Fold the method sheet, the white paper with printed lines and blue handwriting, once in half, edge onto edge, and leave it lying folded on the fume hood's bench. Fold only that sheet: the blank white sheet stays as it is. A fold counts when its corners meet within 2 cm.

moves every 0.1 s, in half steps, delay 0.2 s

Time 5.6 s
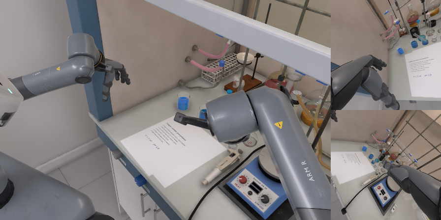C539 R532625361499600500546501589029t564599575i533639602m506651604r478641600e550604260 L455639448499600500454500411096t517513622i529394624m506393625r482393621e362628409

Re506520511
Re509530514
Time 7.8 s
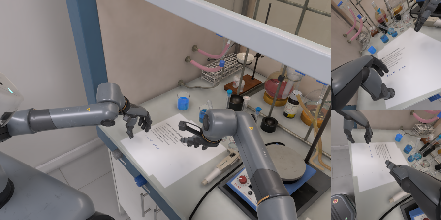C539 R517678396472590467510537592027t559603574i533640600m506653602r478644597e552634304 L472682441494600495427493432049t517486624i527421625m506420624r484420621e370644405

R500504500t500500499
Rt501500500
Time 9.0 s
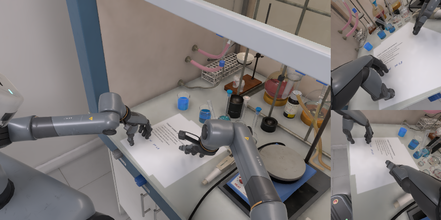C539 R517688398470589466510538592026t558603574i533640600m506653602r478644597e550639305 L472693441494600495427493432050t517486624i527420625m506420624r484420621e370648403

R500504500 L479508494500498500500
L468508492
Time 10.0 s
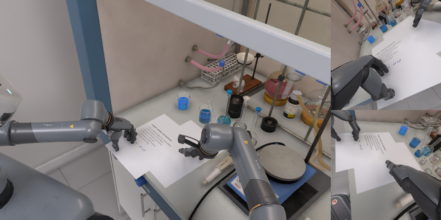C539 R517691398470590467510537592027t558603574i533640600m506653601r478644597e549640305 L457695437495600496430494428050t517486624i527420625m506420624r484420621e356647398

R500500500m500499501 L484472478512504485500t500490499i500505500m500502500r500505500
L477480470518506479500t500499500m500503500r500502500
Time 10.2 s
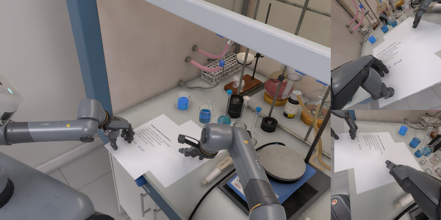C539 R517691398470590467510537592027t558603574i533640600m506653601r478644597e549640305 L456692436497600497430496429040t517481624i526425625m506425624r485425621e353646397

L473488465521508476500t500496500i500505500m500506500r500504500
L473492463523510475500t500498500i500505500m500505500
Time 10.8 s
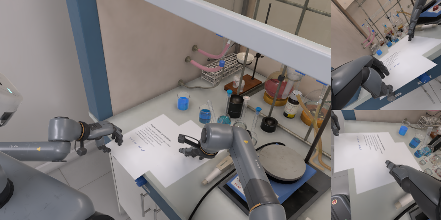C539 R517691398470590467510537592027t558603574i533640600m506653601r478644597e549640305 L449687426523596519427529438027t517474623i525432624m506430624r485430621e335646381

L486514471524504471500t499510502i500495501m500499500
L492520475524500471500
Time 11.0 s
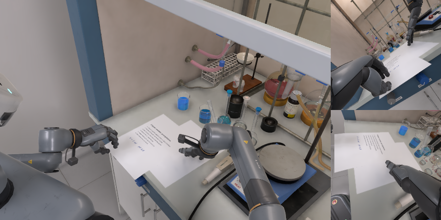C539 R517691398470590467510537592027t558603574i533640600m506653601r478644597e549640305 L447687423533591526429542443017t517467622i525435624m506432624r485430621e330648371

L495524479524500471500m500498501
L495528479524500471500
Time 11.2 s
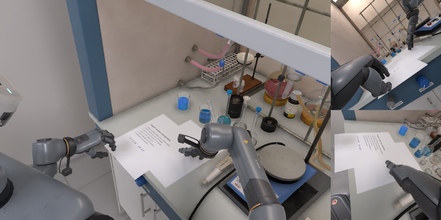C539 R517691398470590467510537592027t558603574i533640600m506653602r478644597e549640305 L446688420543584533434554448021t517470623i525434624m506432624r485430621e329655358

Rm500499500 L495528479524500471500
L495528480521498469500
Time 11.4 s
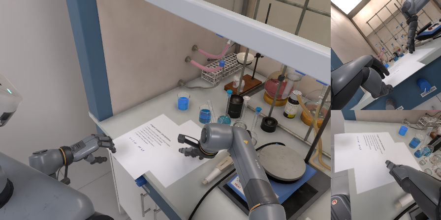C539 R517691398470590467510537592027t558603574i533640600m506653602r478644597e549640305 L446690418552576540440565454028t516475624i526431624m506431624r485430621e334664341

L499528484521498469500e619526398
L503528490524500471500e598518441
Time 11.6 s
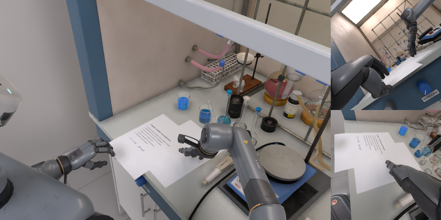C539 R517691398470590467510537592027t558603574i533640600m506653602r478644597e549640305 L446693415559566546448575460028t516476624i526431624m506431625r485430621e344670323

L508526497522500471500e568516483
L510522505521500474500e544518510
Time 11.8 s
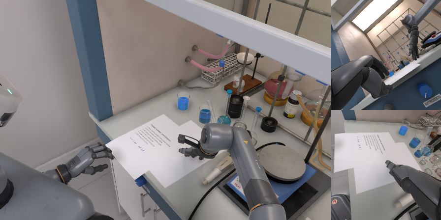C539 R517691398470590467510537592027t558603574i533640600m506653601r478644597e549640305 L446695414566555551457583466028t516476624i526431624m506431625r485430621e357673311

L509518508514500480500e525516517
L506512504509500489500e513510514
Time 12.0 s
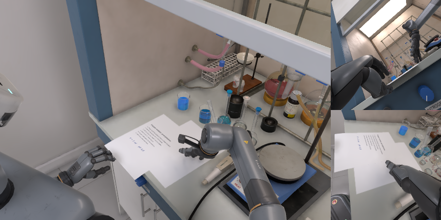C539 R517691398470590467510537592026t558603574i533640600m506653601r478644597e549640305 L447698414571543555466590473028t516476624i526431624m506431625r485430621e365675309

L503506501504500494500e504504507
Le501500504
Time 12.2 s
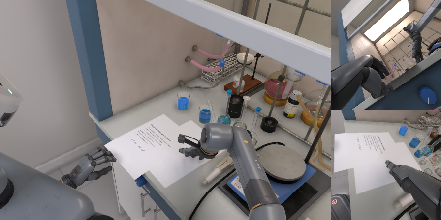C539 R517691398470590467510537592026t558603574i533640600m506653601r478644597e549640305 L448699415573536557472593478028t516476624i526431624m506431625r485430621e368676311

hold
hold
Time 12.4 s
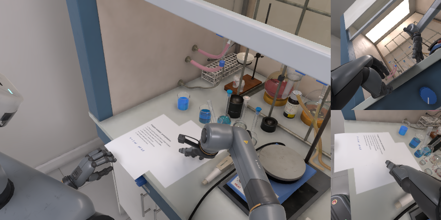C539 R517691398470590467510537592026t558603574i533640600m506653601r478644597e549640305 L448700415574534558473594479028t516476624i526431624m506431625r485430621e369677312

L506500504
L511500509e496504512
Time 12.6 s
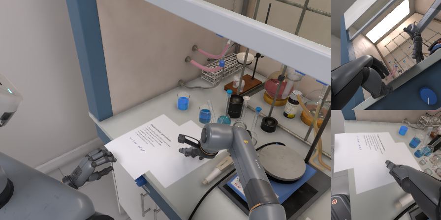C539 R517691398470590467510537592026t558603574i533640600m506653601r478644597e549640305 L448700415574534558473594479028t516476624i526431624m506431625r485430621e369677312

L520500514e493508522
L525500519e494510527
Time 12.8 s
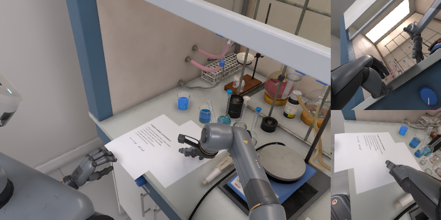C539 R517691398470590467510537592026t558603574i533640600m506653601r478644597e549640305 L449699416574534558473594479028t516476624i526431624m506431625r485430621e369677312

L529500522e498510530
L528500520t500496500i500502500m500503500r500503500e500508530
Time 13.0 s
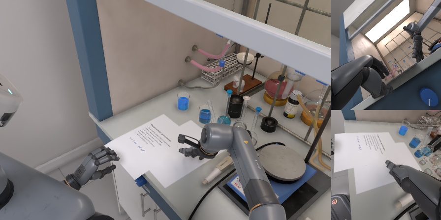C539 R517691398470590467510537592026t558603574i533640600m506653601r478644597e549640305 L451699417574534558473594479028t516476624i526431624m506431625r485430621e368678315

L522500516t500494500i500504500m500505500r500505500e500506523
Rm500500501 L514498510i500504500m500505500r500505500e497504516
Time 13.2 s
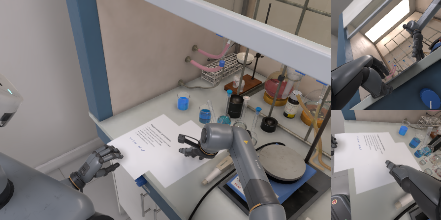C539 R517691398470590467510537592026t558603574i533640600m506653601r478644597e549640305 L454700420574534558473594479028t516476624i526431624m506431625r485430621e368679318

Lt500495500i500504500m500505500r500505500e494500508
L501496502500498500500t500496500i500504500m500505500r500505500
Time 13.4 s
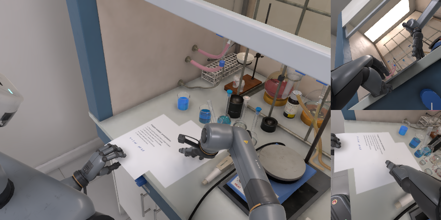C539 R517691398470590467510537592026t558603574i533640600m506653601r478644597e549640305 L456700421574534558473594479021t516472624i525433624m506434625r486434621e368680321

L500494500t500496500i500504500m500505500r500505500e492498503
L500494500t500496500i500504500m500505500r500505500e492500503
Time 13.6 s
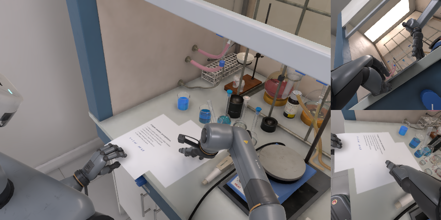C539 R517691398470590467510537592027t558603574i533640600m506653601r478644597e549640305 L457699421574534558473594479016t516469624i525436625m506437625r486437621e368680322

L500494500t500496500i500505500m500505500r500505500
L500494500t500495500i500505500m500505500r500506500
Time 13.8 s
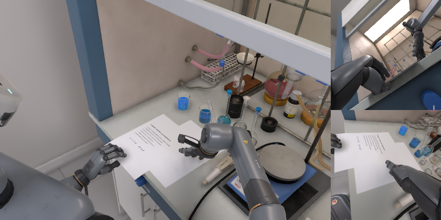C539 R517691398470590467510537592027t558603574i533640600m506653601r478644597e549640305 L457698421574534558473594479011t517467624i525438625m506440625r486440621e367680322

Lt500495500i500505500m500505500r501506500
L500498500t500495500i500505500m500506500r501506500
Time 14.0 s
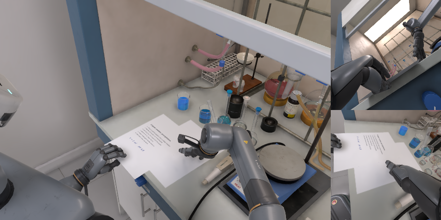C539 R517691398470590467510537592027t558603574i533640600m506653601r478644597e549640305 L457698421574534559473594479006t517464624i525441625m506443625r487443621e367680322

Lt500495500i500505500m500506500r501506500
Rm500499500 Lt500495500i499505500m500506500
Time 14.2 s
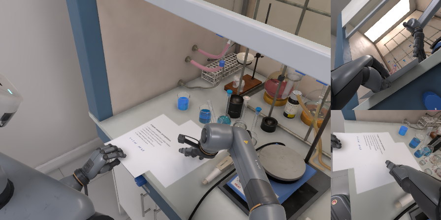C539 R517691398470590467510537592027t558603574i533640600m506653601r478644597e549640305 L457698421574534558473594479000t517461624i524444625m506446625r487447621e367680322

Lt500493499i499506499r500503499
R500502500 L497498497499500503500t501494499i500504499m500503498
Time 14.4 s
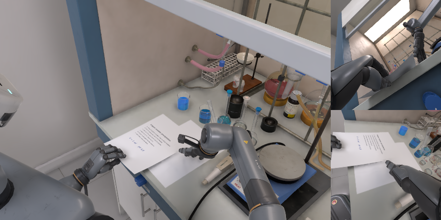C539 R517691398470590467510537592027t558603574i533640600m506653601r478644597e549640305 L457697421574534558473594479000t516461624i524446625m506449626r487450621e367680322

R500504500 L492494494497500503500t501493498i500504499m500504498
L485490488495500504500
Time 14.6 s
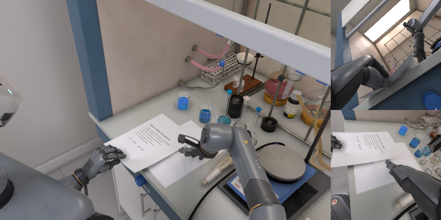C539 R517691398470590467510537592027t558603574i533640600m506653601r478644597e549640305 L457697421574534558473594479000t516461625i524447626m506450627r487452621e367680322

L477484482494500506500
L471482478493500511500
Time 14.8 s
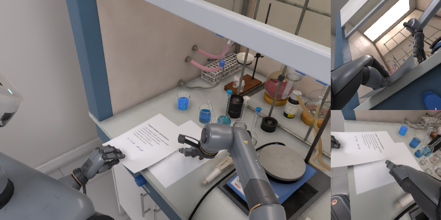C539 R517691398470590467510537592027t558603574i533640600m506653601r478644597e549640305 L456697421573536558472593477000t516461625i524447626m506449626r487452620e366679321

Rm500500501 L471478478492500513500
L471476478488500515500
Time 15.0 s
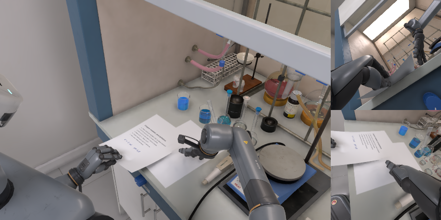C539 R517691398470590467510537592027t558603574i533640600m506653601r478644597e549640305 L453695418572540557469592475000t516461625i524447626m506450626r487452620e363678319

Rm500499502 L474476479486500515500
R500494500 L480476484485500518500
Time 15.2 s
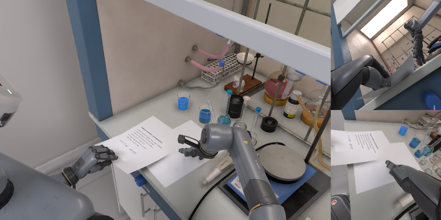C539 R517691398470590467510537592027t558603574i533640600m506653601r478644597e549640305 L450693416570545555464589472000t516461625i524447626m506450626r487452620e358675316

R500486500 L486474490484500520500
R500476500m500499501 L497474499482500523500
